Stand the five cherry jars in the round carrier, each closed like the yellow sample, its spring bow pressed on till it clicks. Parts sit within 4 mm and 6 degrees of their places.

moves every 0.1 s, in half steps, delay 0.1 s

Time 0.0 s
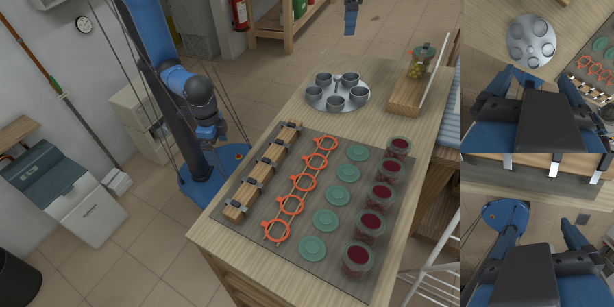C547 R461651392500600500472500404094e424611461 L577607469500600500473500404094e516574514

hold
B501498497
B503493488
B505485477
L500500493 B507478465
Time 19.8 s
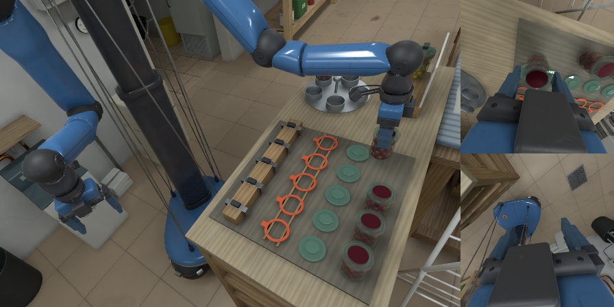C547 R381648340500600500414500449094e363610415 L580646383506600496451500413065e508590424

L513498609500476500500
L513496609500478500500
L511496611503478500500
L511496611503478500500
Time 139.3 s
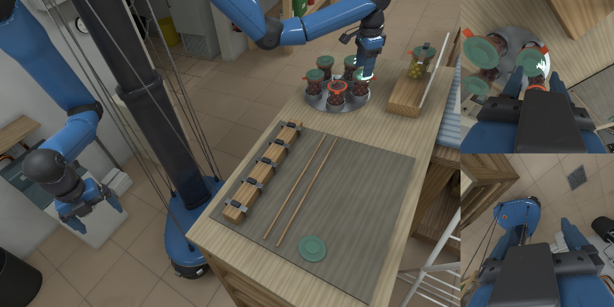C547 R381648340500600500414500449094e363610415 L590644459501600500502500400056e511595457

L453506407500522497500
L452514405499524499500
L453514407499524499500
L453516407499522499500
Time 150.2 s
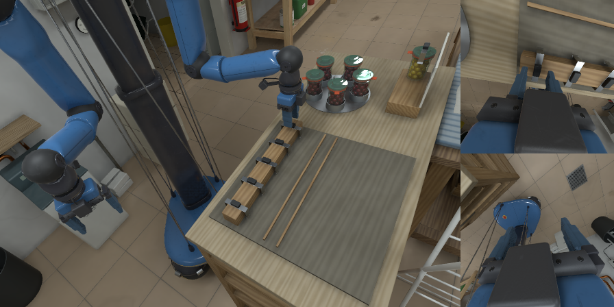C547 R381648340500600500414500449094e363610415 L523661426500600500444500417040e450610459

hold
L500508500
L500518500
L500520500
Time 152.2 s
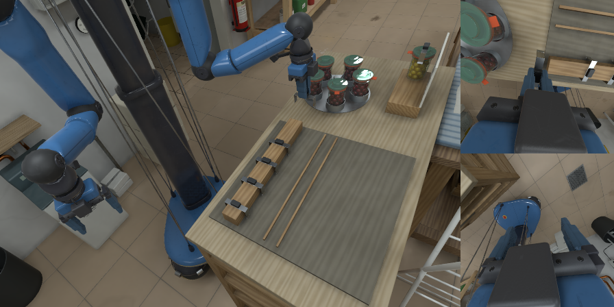C547 R381648340500600500414500449094e363610415 L538644441508600498438504422015e457611455

L570460568504510493500
L570464568504508493500
L572470567504508496500
L576484568504510499500
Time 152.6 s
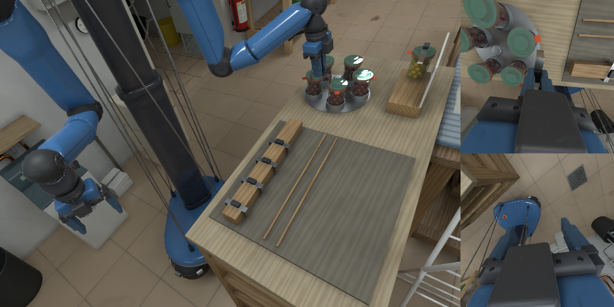C547 R381648340500600500414500449094e363610415 L554636456513599500433509427015e471610455

L579496571504510502500
L580504573504510504500
L580508573503510506500
L579508571503510506500
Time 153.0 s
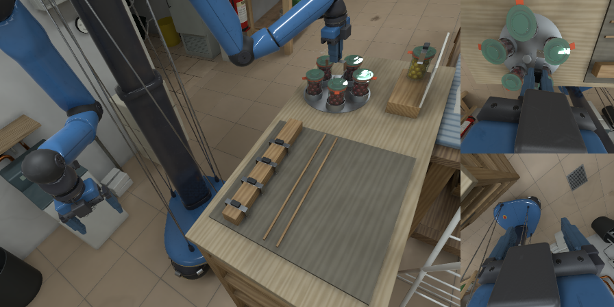C547 R381648340500600500414500449094e363610415 L571635472510599501427508432015e489606459

L576508568503510506500
L569508561501508504500
L557508551500506506500
L542510535500504506500
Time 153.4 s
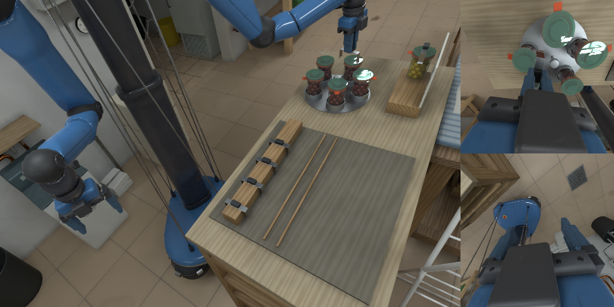C547 R381648340500600500414500449094e363610415 L587637486505600501422505438015e507597466

L528510523498504504500
L512510510
L504506502500500500500
L500504497
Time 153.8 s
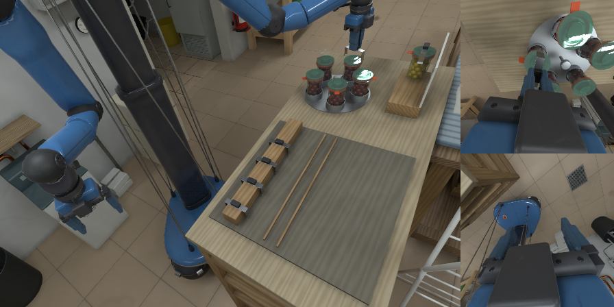C547 R381648340500600500414500449094e363610415 L592640490502600500420502439015e514591470

hold
hold
hold
L501510501500500503500
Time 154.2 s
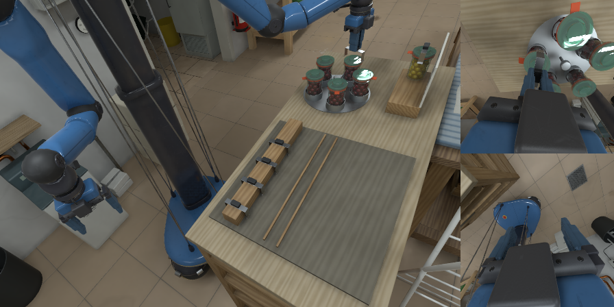C547 R381648340500600500414500449094e363610415 L592640490502600501421502439015e514591469

L501522501498500504500
L500530500
L500534500
L499532501
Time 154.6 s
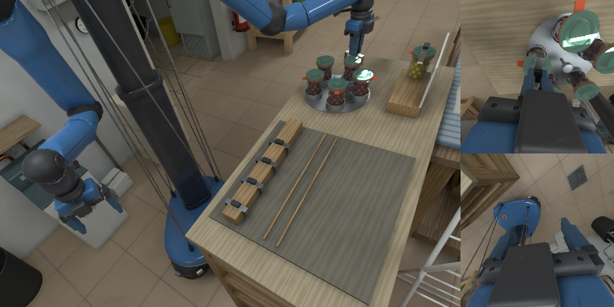C547 R381648340500600500414500449094e363610415 L593644490500600500420500439015e515590470

L500526500
L499526499
L499530499
L499532499500500503500
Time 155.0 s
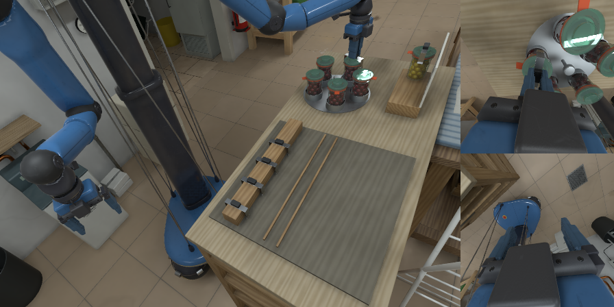C547 R380648340501600500414500449094e363609415 L593647490502600500421501439015e516589470

L500528500
L499520499
L499510499
L499500499
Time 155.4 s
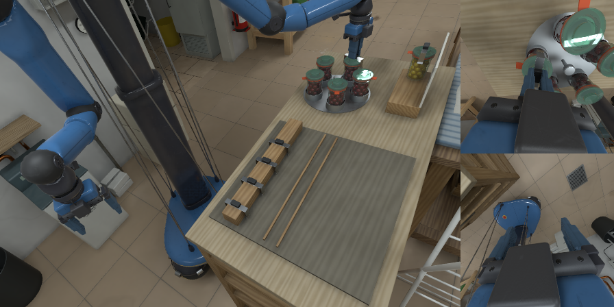C547 R380648340500600500414500449094e363610415 L593648490501600501420501439015e516590470

L499492499
L499490499
L499488499
L499488499
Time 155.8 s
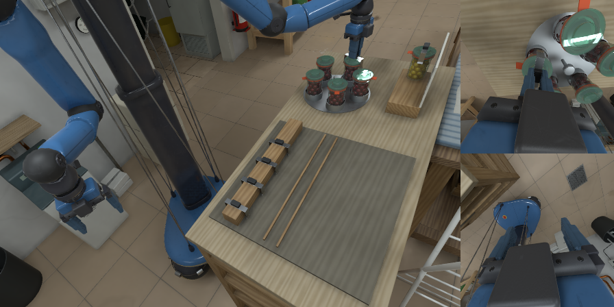C547 R381648340500600500414500449094e363610415 L593647490500600500421500439015e515590470

hold
hold
hold
L500502500
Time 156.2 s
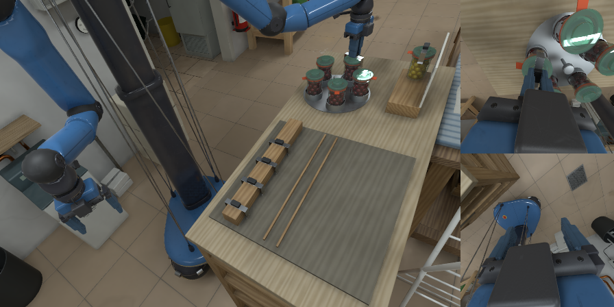C547 R381648340500600500414500449094e363610415 L593646490500600501421500439015e515590470

L499506499500500500525
L497504500
hold
hold
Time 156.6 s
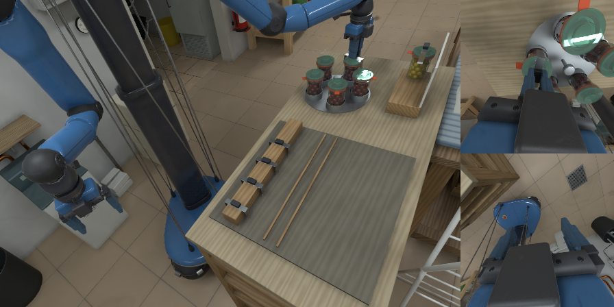C547 R381648340500600500414500449094e363610415 L593647490500600501420501439019e515590470

L500500500
hold
hold
hold
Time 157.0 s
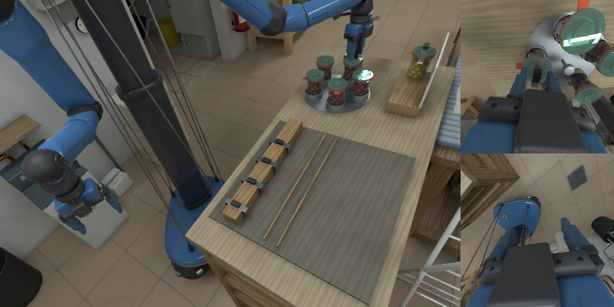C547 R381648340500600500414500449094e363610415 L593647490500600501420500439040e515590470

hold
L496484496
L489468488
L466466467499496501500
L445472445499492501500
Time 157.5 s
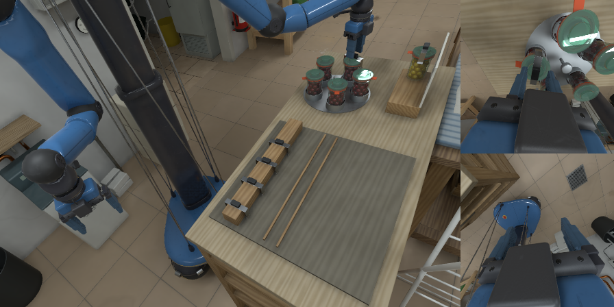C547 R381648340500600500414500449094e363610415 L592644489500600501420501439040e514591469

L431488430500492500500
L424500423500492500500
L420506422499492501500
L421508423499492501500
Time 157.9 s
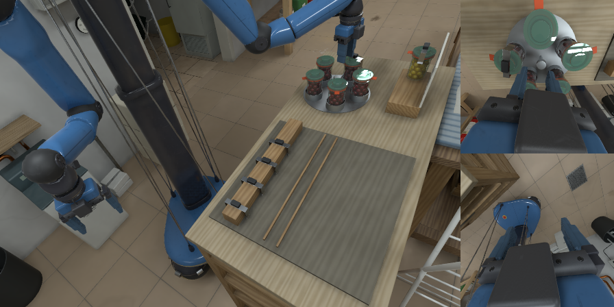C547 R381648340500600500414500449094e363610415 L578641475501600501424501435040e501601462

L423510422500492500500
L423510422500492497500
L423512422499492499500
L424514423499492501500
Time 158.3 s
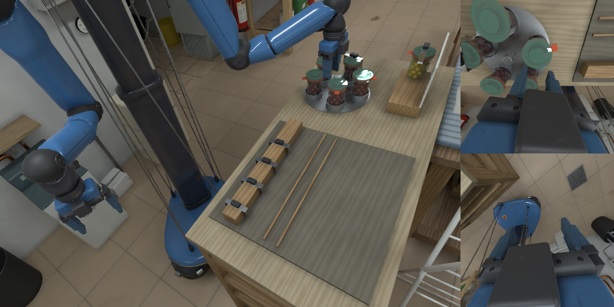C547 R381648340500600500414500449094e363610415 L561642458502600501428502430040e483608455

L423518424498490504500
L423524424498490504500
L424526423499492501500
L424526423499492501500
